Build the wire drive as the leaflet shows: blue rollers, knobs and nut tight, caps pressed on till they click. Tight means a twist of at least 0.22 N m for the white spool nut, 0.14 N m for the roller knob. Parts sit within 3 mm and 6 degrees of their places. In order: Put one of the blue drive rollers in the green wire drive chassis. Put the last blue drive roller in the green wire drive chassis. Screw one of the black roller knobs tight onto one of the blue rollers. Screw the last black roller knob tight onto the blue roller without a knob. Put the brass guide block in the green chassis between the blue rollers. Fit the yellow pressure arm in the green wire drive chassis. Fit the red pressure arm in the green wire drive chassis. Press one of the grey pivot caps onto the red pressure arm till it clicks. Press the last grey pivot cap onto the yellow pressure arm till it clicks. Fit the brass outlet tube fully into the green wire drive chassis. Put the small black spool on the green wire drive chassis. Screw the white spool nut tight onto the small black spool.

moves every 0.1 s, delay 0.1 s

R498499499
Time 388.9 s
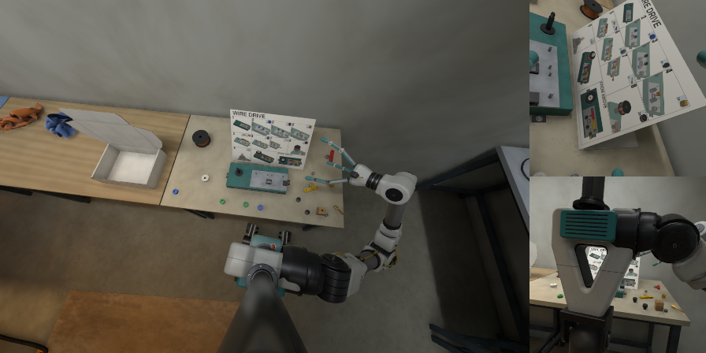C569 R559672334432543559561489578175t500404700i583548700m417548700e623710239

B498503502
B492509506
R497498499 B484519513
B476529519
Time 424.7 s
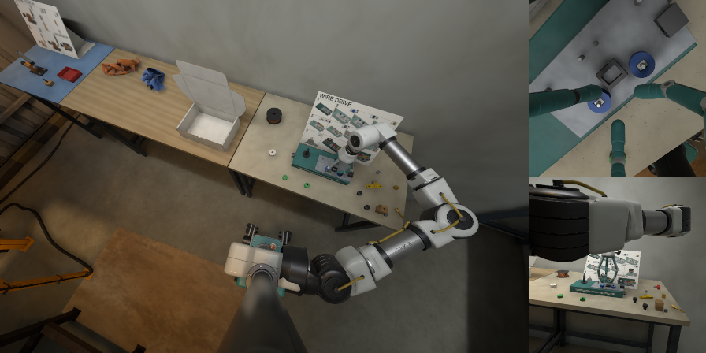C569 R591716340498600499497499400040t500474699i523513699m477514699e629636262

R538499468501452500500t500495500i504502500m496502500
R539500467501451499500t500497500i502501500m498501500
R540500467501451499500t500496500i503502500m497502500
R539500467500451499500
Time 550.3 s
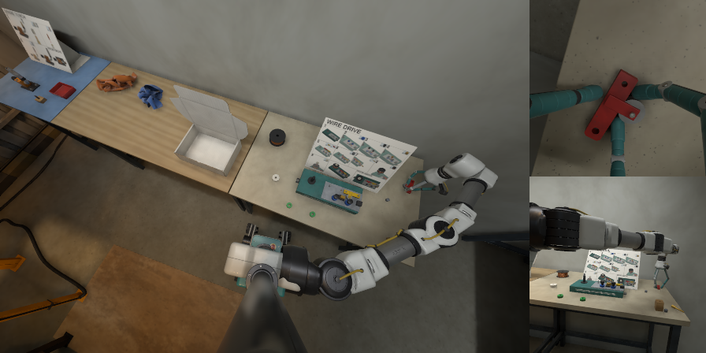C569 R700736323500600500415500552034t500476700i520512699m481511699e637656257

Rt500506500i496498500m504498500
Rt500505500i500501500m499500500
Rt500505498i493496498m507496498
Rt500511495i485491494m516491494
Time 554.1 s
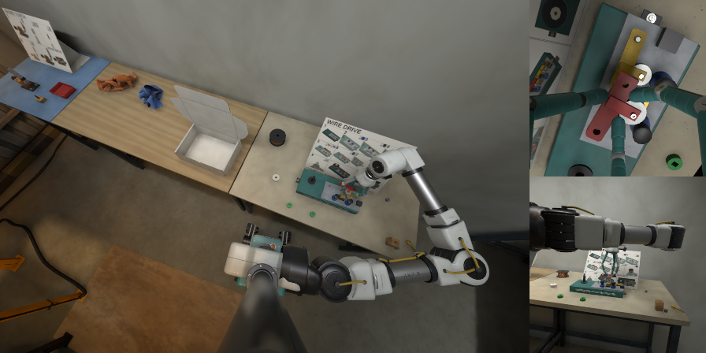C569 R602711315501600500452501412024t500482698i516510698m484510698e642649236

R480508504
R489506501
R495504500
Re499486497
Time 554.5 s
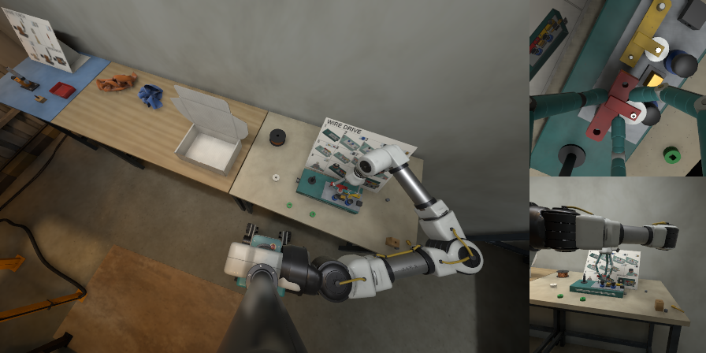C569 R594714316500600500462500407024t500482698i517509698m484510698e641649242

Re499486497
hold
Re499485497
R499498499m518487493e499485497
hold
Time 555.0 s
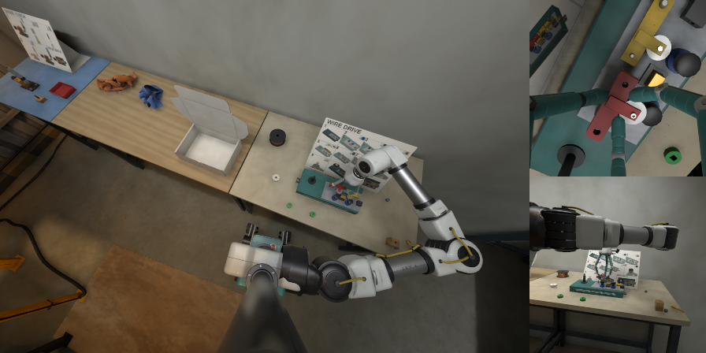C569 R594715316500600500462500407024t500482698i517509698m484510698e641649242

hold
hold
hold
hold
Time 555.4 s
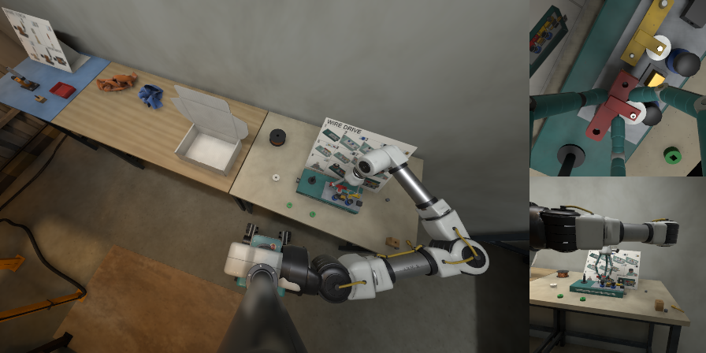C569 R594715317500600500462500407024t500482698i516509698m484509698e641645241

hold
R499500500
R499503500
R500505500
R500506500500501500500
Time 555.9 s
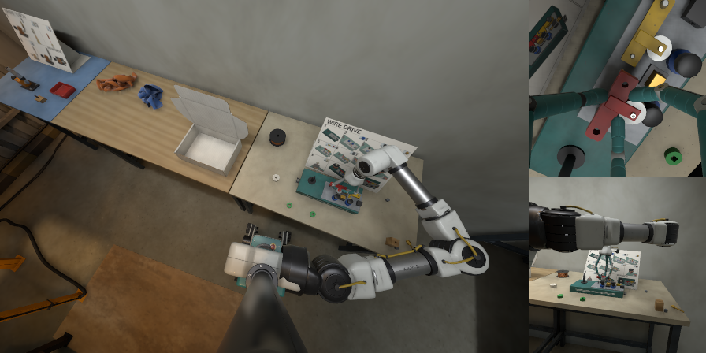C569 R594715317500600500462500407024t500482698i516509698m484509698e641645241

R500506500
R500507500
R499507501
R499507501
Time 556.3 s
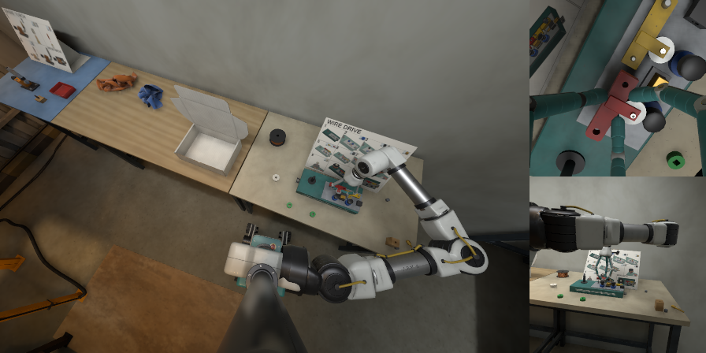C569 R594718317500600500462500408024t500482698i516509698m484509698e641646241

R499506501500501500500
R499506500
R499506499
R499506499
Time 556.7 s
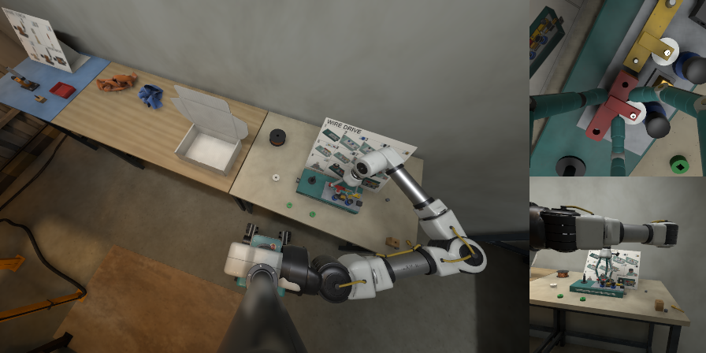C569 R595720317500600500461500408024t500482698i516509698m484509698e641647242

R499506499
R499505499
R499505499
R499505499
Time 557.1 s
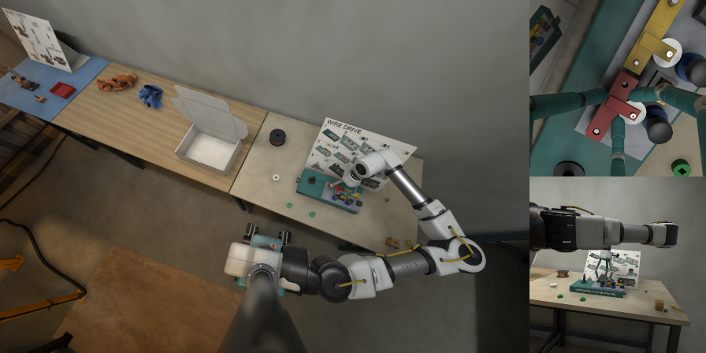C569 R595722317500600500461500408024t500482698i516509698m484509698e641647242

R499506499
R499506499
R499505499
R499503499
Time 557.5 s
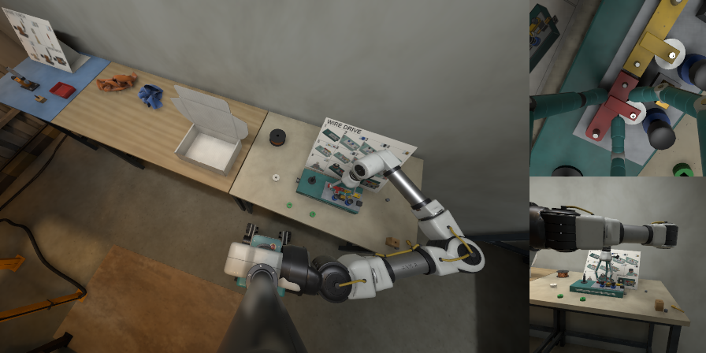C569 R595725317500600500461500408024t500482698i516509698m484509698e641648242

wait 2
Rt500509498i488493496m512491496
Rt500502499i497498499m503498499
R499500499t500499500i501500500m499500500
R499498500t500499500i501501500m499501500
R499493499t500498500i502501500m498501500
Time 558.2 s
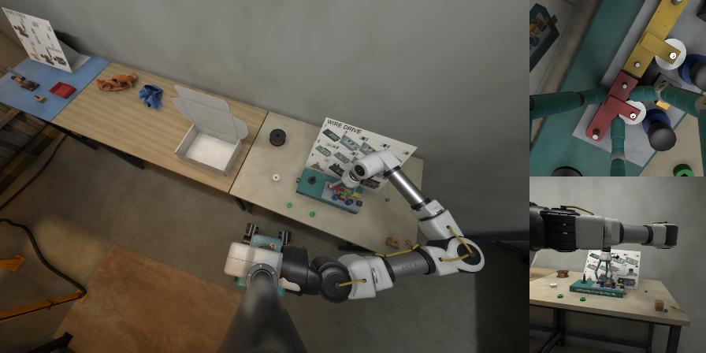C569 R595725317500600500461500408027t500480698i517510698m483510698e641648242

R499486499
R501475499
R507467498t500499500i501501500m499501500
R521465496500501500500t500498500i502501500m498501500
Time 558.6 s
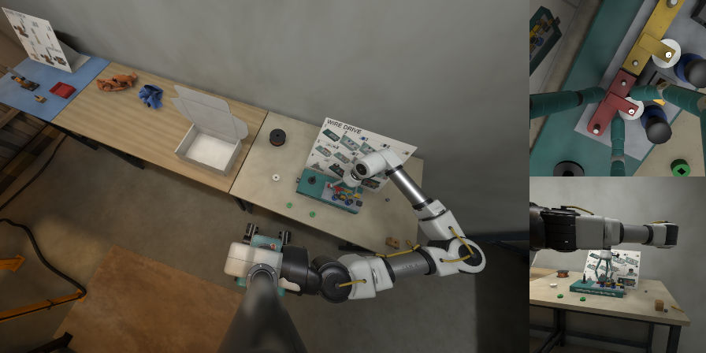C569 R595721317500600500461500408031t500478698i519511698m481511698e641647241

R536468493500503500500t500496501i503502501m496502501
R551477490500504500500t500496501i503502501
R561486489500504500500t500496501i503502501m497502501
R566494488500504500500t500497500m498501500
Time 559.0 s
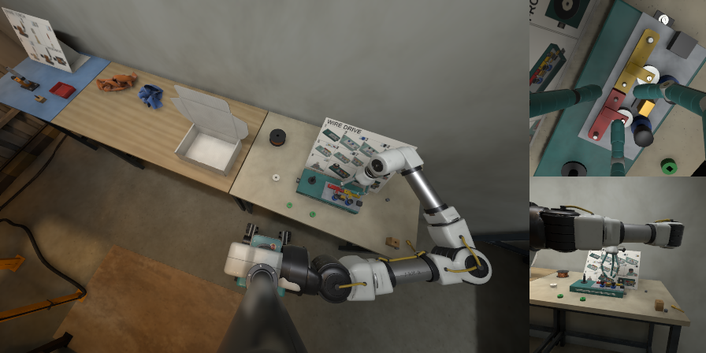C569 R606712316499600500458500409039t500474699i523513699m477513699e642647235

R568497487500505499500i502501500m498501500
R569498488500505499500t500498500i502501500m498501500
R569498487500505499500t500498500i503502500m498501500
R569499487500505499500t500498500m498501500
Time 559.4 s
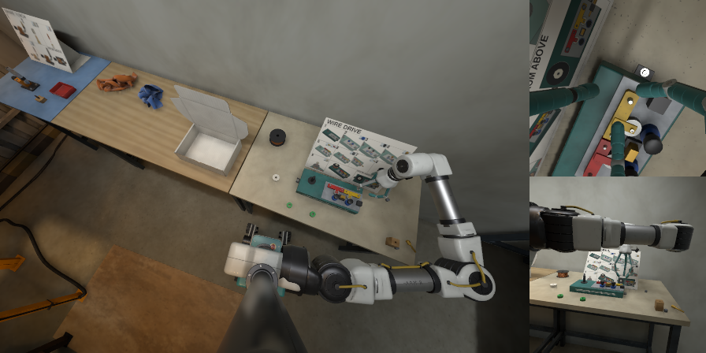C569 R627711312499600500454500411045t500471699i525514699m475514700e642649226

R569499487500505499500t500498500i502501500m498501500
R569499487500505499500t500498500m498501500
R567501488500505499500t500498500i502501500m498501500
R561509489500504499500
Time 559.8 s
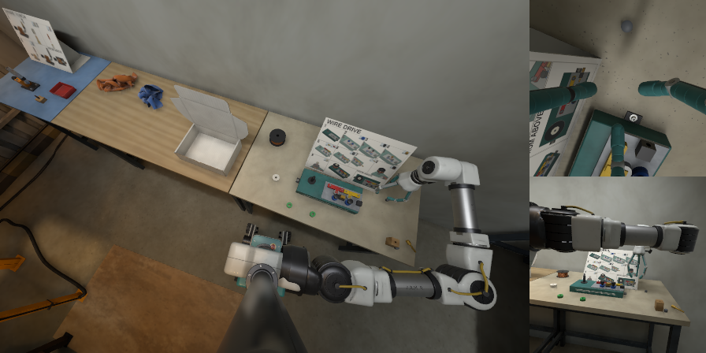C569 R649711308499600500449500414051t500468699i527516700m473516700e642651220

R551518490500504498500t500499500
R535526493
R521529495
R509526498
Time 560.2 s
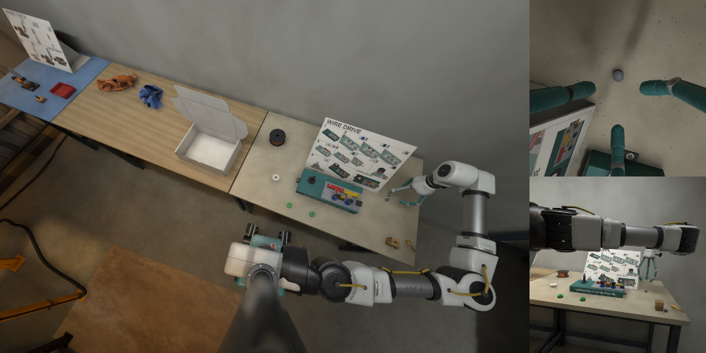C569 R664717306499600500446500416053t500467699i529516700m472516700e642651219

R503520498
R500512499
hold
hold
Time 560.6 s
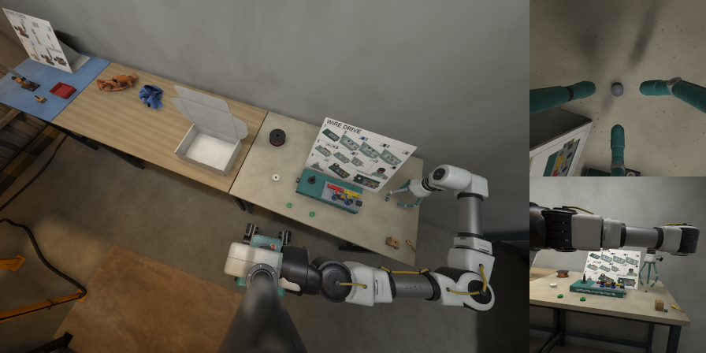C569 R666723306500600500446500416053t500467699i529516700m472516700e642652219

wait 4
R499498500
hold
hold
R499499500
hold
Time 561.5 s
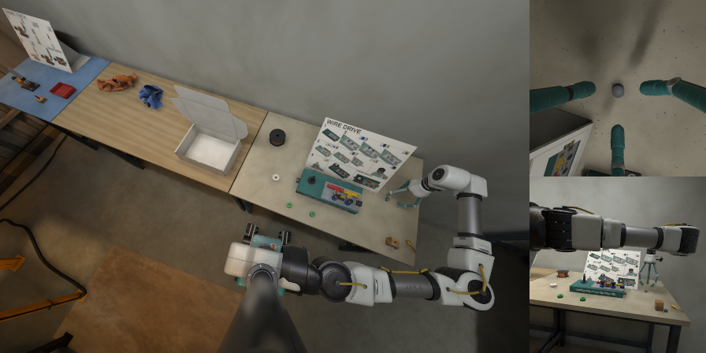C569 R666724306500600500446500416053t500467699i529516700m472516700e642652219

hold
R498503499500502500500t500501500i499499500m501499500
R497509499500504500500t500505499i493496499m507496499
R497517499500506500500t500502500i498499500m502499500
R497523499500507500500t500504500i496498500m504498500
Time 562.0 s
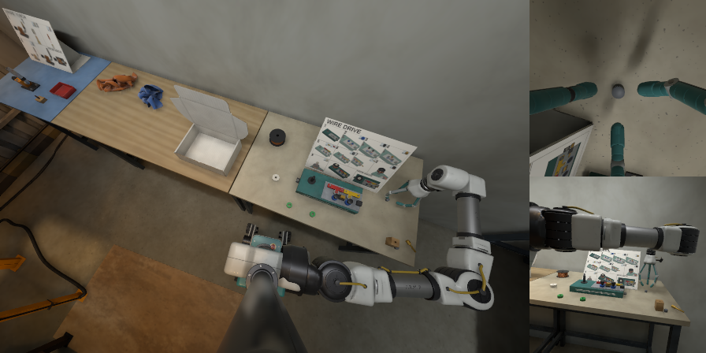C569 R666726306500600500444500417045t500470699i525514699m476514699e642652219

R497524499500506500500t500504500i496498500m504498500
R498522500t500504500i496498500m504498500
R498516499t500500501i500500501m500500501
R499510500t500504499i495497499m505497499
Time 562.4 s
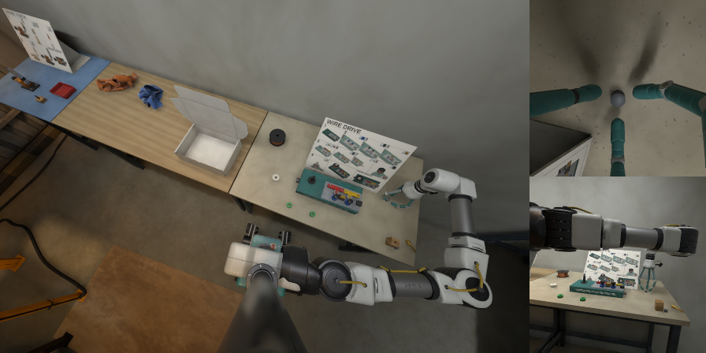C569 R666733306500600500439500421037t500474699i521512699m479512699e642653219

R498505499t500502500i498499500m502499500
Rt500507500i494497500m506497500
Rt500510501i492496501
R499499499t500510500i496498500m504497500
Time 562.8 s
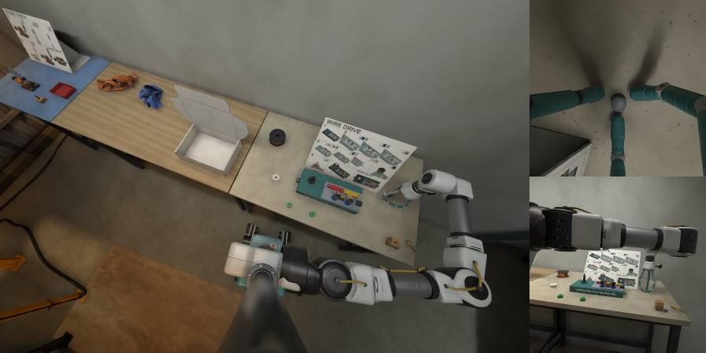C569 R665735306500600500439500421027t500480699i517510700m484510700e642654219

Rt500505500i496497500m504497500
Rt500503499i494496498m506496499
Rt500501500i498499500m502499500
Rt500503499i497498499m503499499
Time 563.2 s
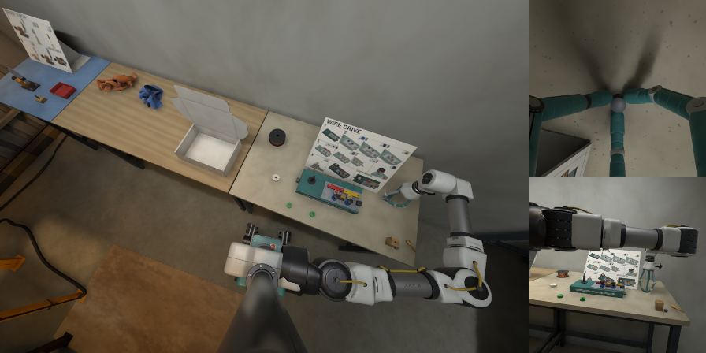C569 R666736306500600500439500421014t500487699i512506700m487507700e642654219

Rt500507498i492496497m509496497
Ri491495497
Rt500505498i492496497m507496497
Rt500503499i494497498m505496498
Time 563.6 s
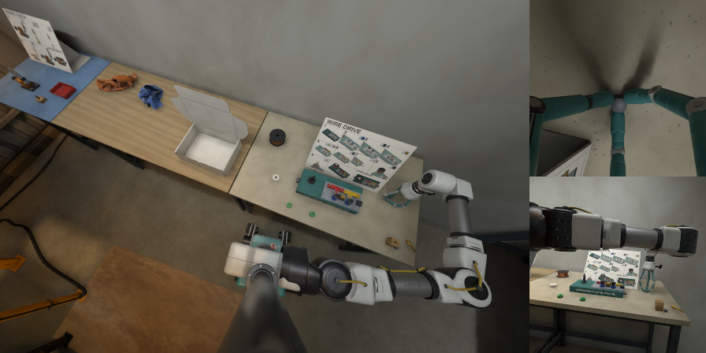C569 R666736306500600500439500421013t500489699i512506699m488507699e642654219

Rt500502499i495498498m504497498
Rt500503499i494497498m505497498
Rt500504499i493497498m506497498
Rt500506498i491496497m509496497
R498497499t500507498i491495496m510495496
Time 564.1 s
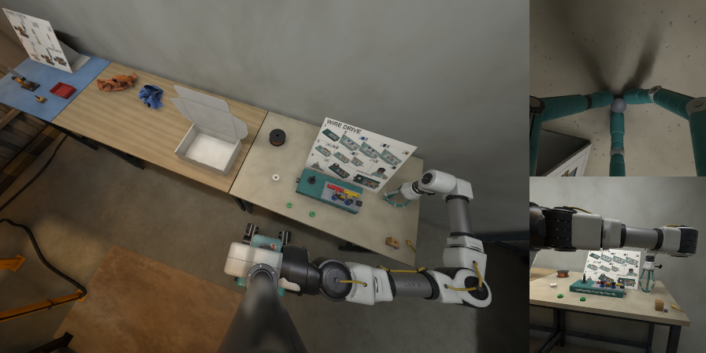C569 R666736306500600500439500421013t500488699i511506699m488506699e642654219

R498491499m509495497
R498483499t500505499i491495497
R499472500
R497463500
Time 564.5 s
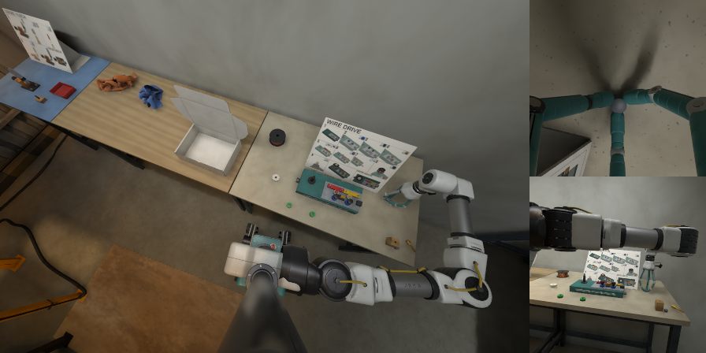C569 R665734306500600500439500421013t500489699i511506699m488506699e642654219

R489455502500501500500i492496497m508496497
R477452503t500504499i493497498m507497498
R461461506500503500500t500503499i494498498m506498498
R446473509500503500500i495498499m505498499
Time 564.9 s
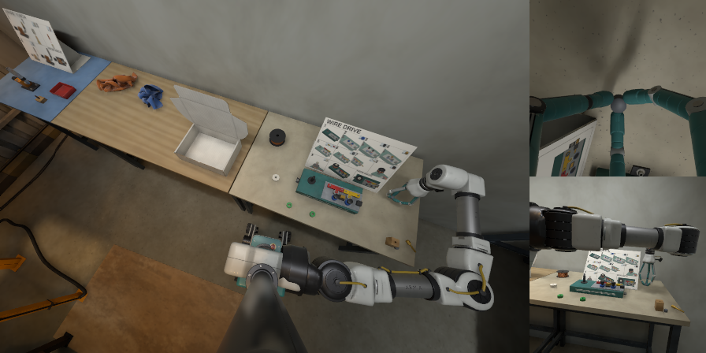C569 R663722306500600500438500421013t500488699i511506699m488506699e642652219

R436486512500504500500t500502499i496499499m504498499
R431493513
R429497513499504501500t500501500m503498499
R429499513499504501500t500502499i495498498m505498498
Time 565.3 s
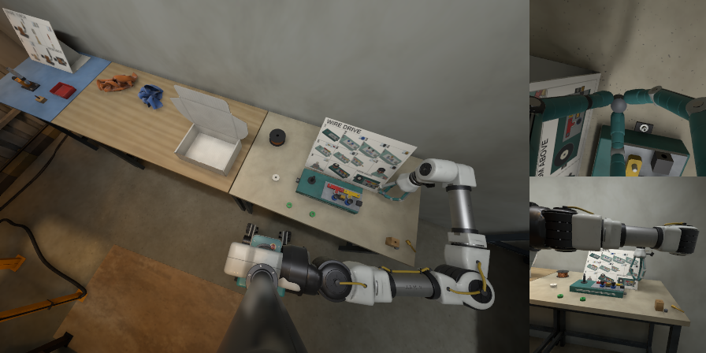C569 R646716310501600501436501424014t500488699i512507700m488507699e642652221

R429499513500504501500t500503499i495497498e501496522
R429499513500504501500e500495524
R429499513t500505498i492496497m508496497
R429499512500504501500t500506498i491496497m509495497
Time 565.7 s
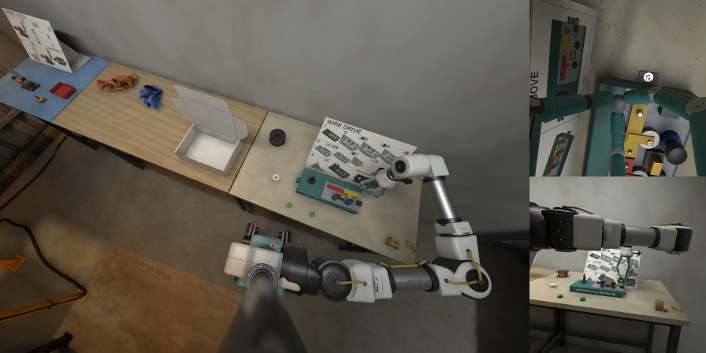C569 R625716314501600500433500426013t500488699i511506699m488507699e642651227

R429500512t500506498i490495496m510495496
R432500512500504500500t500507498i489494496m511494496
R438499511500503500500
R446499510500503500500t500508498i488494496m512494496
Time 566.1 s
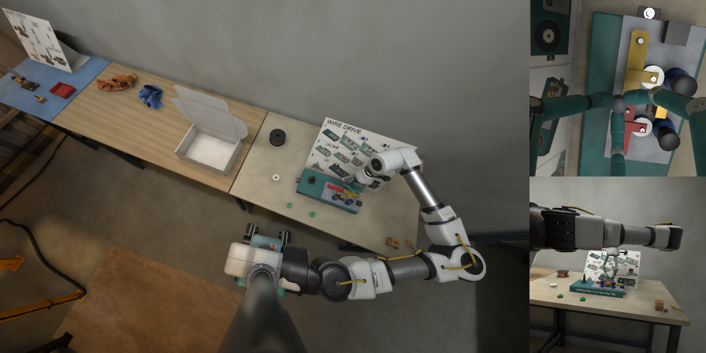C569 R604716318500600500430500429012t500489699i511506699m488507699e641649239

R456499508t500507498e494497528
R465499505500502501500i489495496m511494496e495495520
R476499503t500506498i490495496m509495496e497497512
R485498501t500505499i491496497m508495497
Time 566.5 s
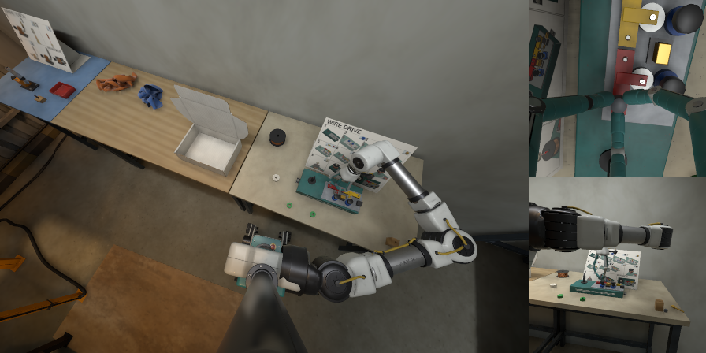C569 R590716321501600500428500431012t500489699i511506699m488507699e640648249

Rt500504499i492496497m508496498
hold
Ri493497498m507497498
Rt500503499i494498498m506497498
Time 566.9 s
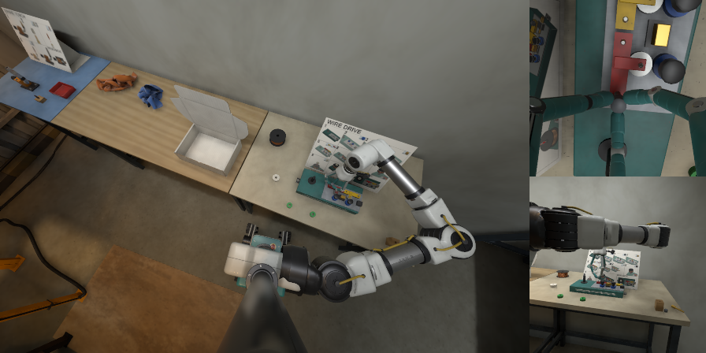C569 R586716322500600500427500431013t500489699i511506699m488507699e639648251

Rt500502499i495498498m505498498
Rt500501500i496499499m504498499
R499500500
R499502500t500504499i494497498m507497498
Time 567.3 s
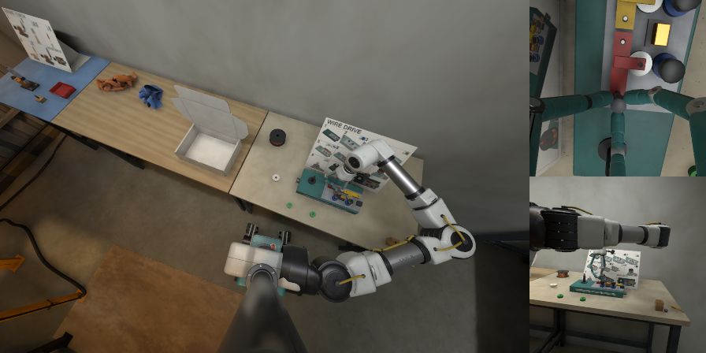C569 R586716322500600500427500431014t500488699i511507699m488507699e639648251

R499504500t500503499i495497498m506497498
R499505500t500502499i496498498m504498498
R500506500t500501500i497499499
R500506500m503499499
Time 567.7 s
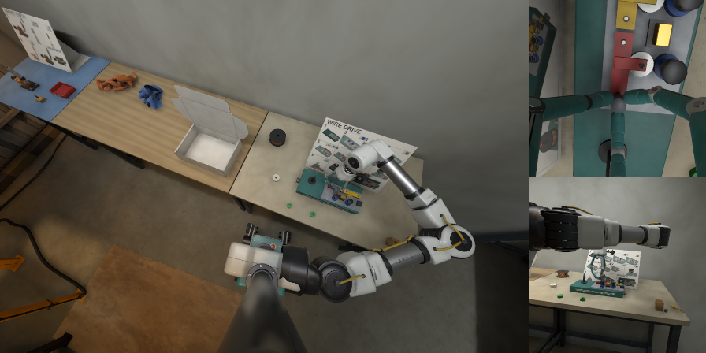C569 R586717322500600500427500431014t500488699i511507699m488507699e639648251

R500507500t500504499i493497498m507497498
R499506500t500507498i490496497m509495497
R499506499t500511496i485492494m515491494
R499506499t500514495i481490492m519489492
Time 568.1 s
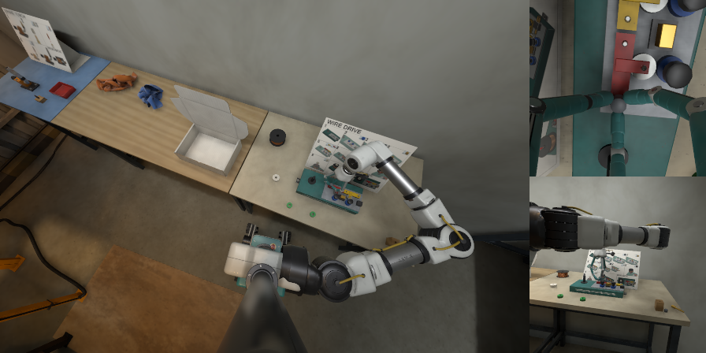C569 R587720322500600500427500431013t500488699i511507699m488507699e639649251

R499506499t500513495m520490492
R499506499
R499506499i482489492
R499506499
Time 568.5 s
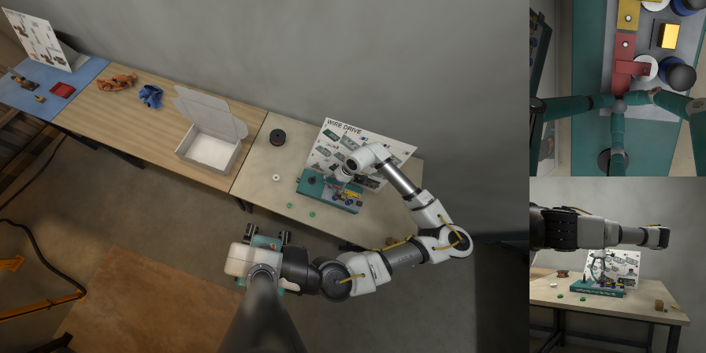C569 R587722322500600500427500431011t500490698i510507699m488507699e639650251

R499506499
hold
hold
Rt500509497i486493495m515493495
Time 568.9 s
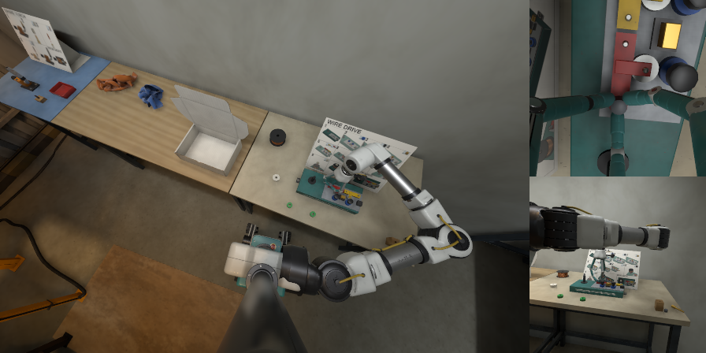C569 R587722323500600500427500431011t500490698i510506698m488506699e640650252

R499503499t500503499i495497499m505498499
Rt500499500i501500500m499500500
R499501499t500499500i501501500m499501500
R499496499t500498500i502501501m499501500
R500488499t500498500i503502501m499501500
R502477496t500497500i504502501m498502500
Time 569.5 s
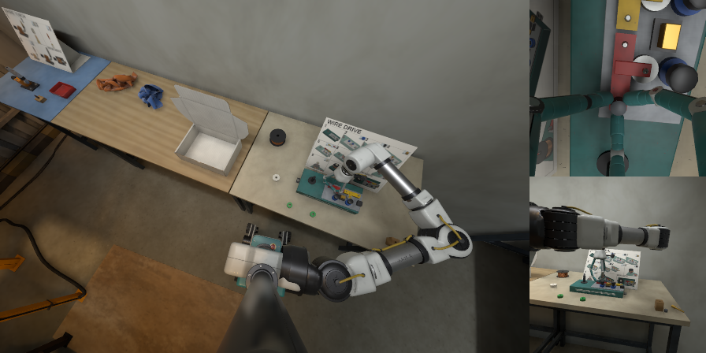C569 R587722322500600500427500431015t500488699i511507698m486508699e640650251

R507468491500498500500t500498500
R517469480500496500500t500495500i503501500m497502499
R528475469500493500500i503501501m498501500
R538484458500491500500t500495501i504502501m498501501
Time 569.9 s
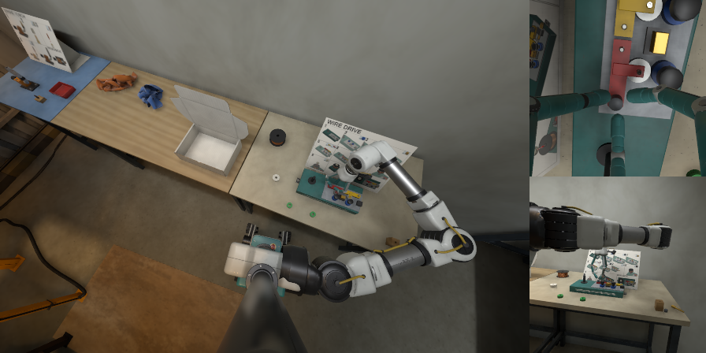C569 R589715320500600500428500430023t500484699i515509699m483510699e640648248

R545491452500489500500t500496501i504502501m498501501
R548495449500489500500t500496500m498501500
R548498448500489499500i502501500
R548499448500488499500t500498500i502501500m498501500
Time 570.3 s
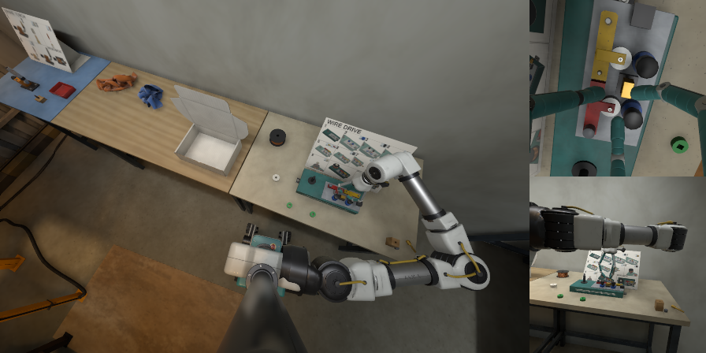C569 R601711307499600500436500423032t500477699i519511700m480511700e643650229

R548499448500488499500t500497501i503501500m498501500
R549499448500488499500t500497500i502501500m498501500
R549499448499489500500t500498500i502501500m498501500
R549499448499489500500t500498500i502501500m498501500
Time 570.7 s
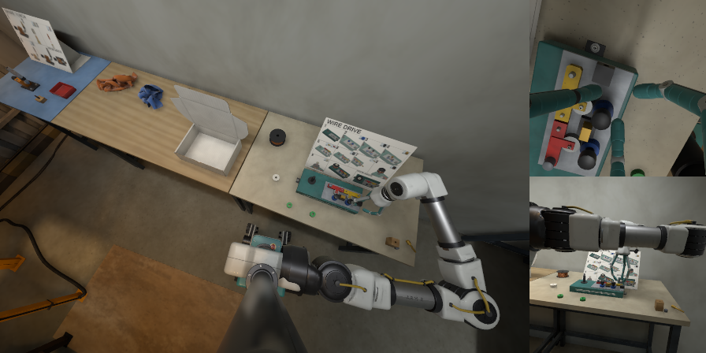C569 R617711292500600501446501416039t500474700i522513700m478512700e640652207

R549498448499489500500t500498500i502502500m498502500
R549498448500488499500t500498500i502502500m498502500e479517447
R549499447500488499500t500498500m498501500
R548499448500488499500t500498500i502501500m498501500e476511453
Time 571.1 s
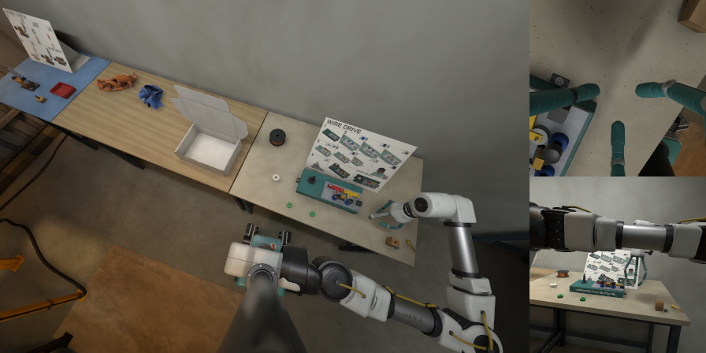C568 R632711276499600500456500410044t500471700i525515700m476514700e635654188

R548500448500489500500t500498500m498501500e476499457
R548499448499489499500t500498500i502501500m498501500e477490461
R548499448500489499500t500498500m498501500e477486464
R545505452500489499500t500498500i502501500m498501500
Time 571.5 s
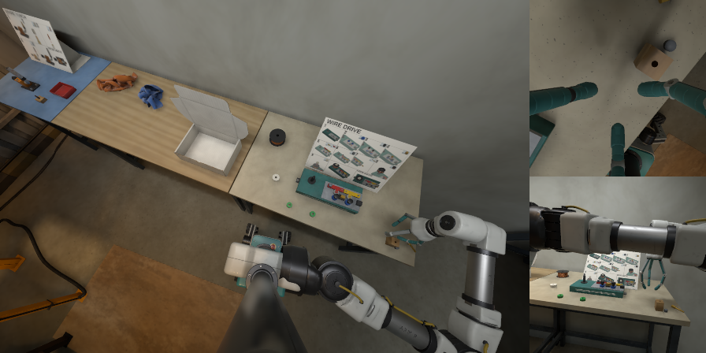C568 R647712260499600501468500405049t500469700i527516700m473516700e627656175

R539512458500490499500
R528520469
R517525481499496499500
R508524490
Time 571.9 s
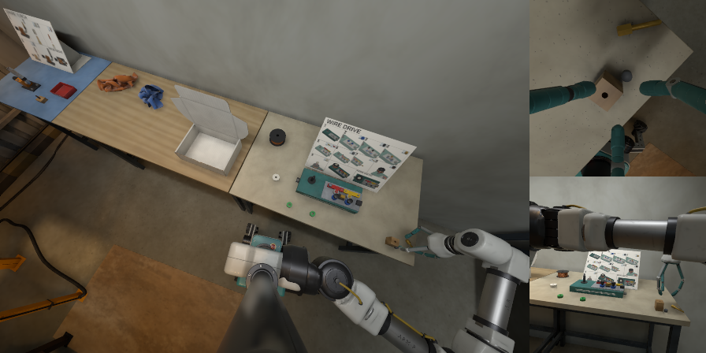C568 R660715248499600501478500402053t500467700i528517700m471517700e622654167

R503520496e499504499
R500513498
hold
hold
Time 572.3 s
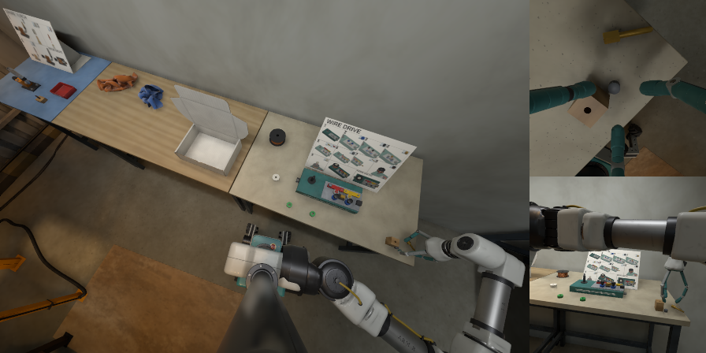C568 R662722245500600500480500402053t500467700i529517700m471517700e620654166

R499499500
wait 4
R499499501
hold
hold
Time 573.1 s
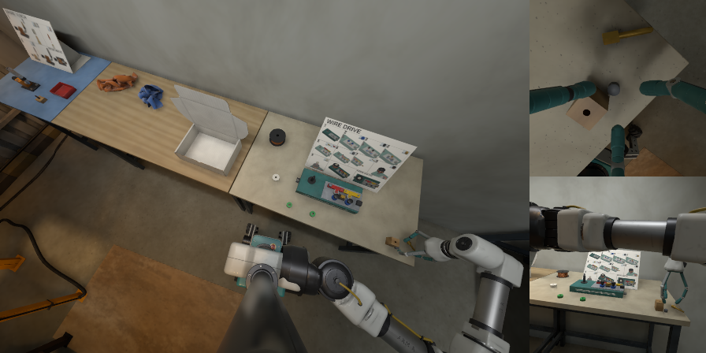C568 R662722245500600500480500402053t500467700i529517700m471517700e620654166

hold
hold
R498504500t500505500i495497500m505497500
R497510500t500508500m507496500
R497519499t500505500i495497500m505497500
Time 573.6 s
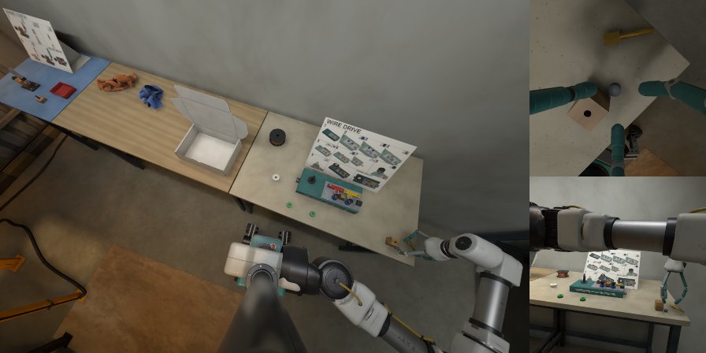C568 R662723245500600500480500402047t500470700i526515700m474515700e620654166

R498526499t500505500i495497500m505497500
R499527500t500504499i495497498m505497498e500507500
R499525500t500508498i490494497m510494497e501505501
R499519500501499500500t500501500i498499500m501499500e500506500
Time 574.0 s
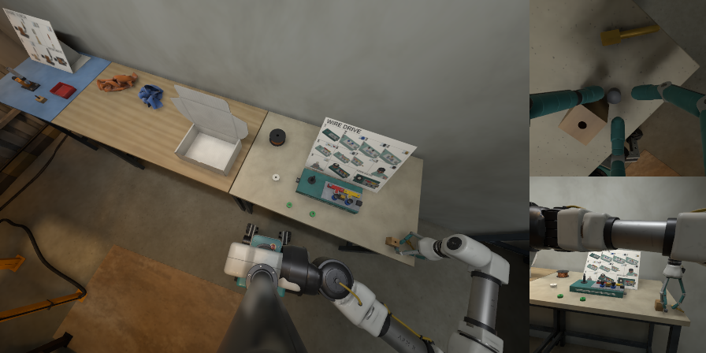C568 R662731245500600500479500402031t500478699i519511699m482511698e620654166

R499513500t500503499i495497499m504498499
Rt500501501i500500501m500500501
Rt500502501i498499501m502499501
Rt500502501i499499501
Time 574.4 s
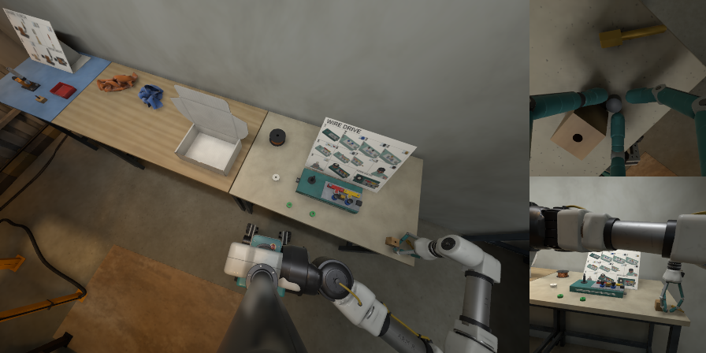C568 R662735245500600500480500402022t500481699i515509699m486508698e620656166

R498499500t500504501i497498501m503498501
Rt500505500
Rt500503499i497498499m503498499
Rt500506498i492496497m508495497
